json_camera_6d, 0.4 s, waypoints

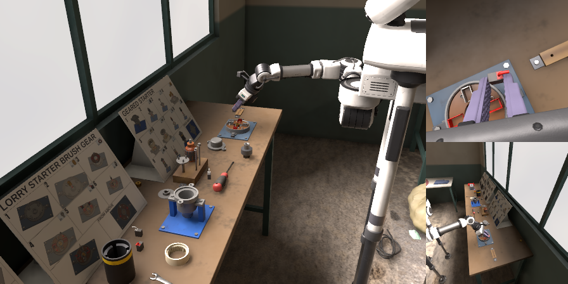R 109 -161 1811, -47 59 66, 51 -42 75, 19. Base. Camera 793, -3 -88 -47
{"arm": {"position": [0.109, -0.161, 1.811], "rotation": [-0.719, -0.687, 0.100, 0.509, -0.424, 0.749], "gripper": 0.019}, "base": [0.000, 0.000, 0.000]}

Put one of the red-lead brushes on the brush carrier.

{"arm": {"position": [0.136, -0.134, 1.790], "rotation": [-0.746, -0.660, -0.086, 0.310, -0.459, 0.832], "gripper": 0.013}, "base": [0.000, 0.000, 0.000]}
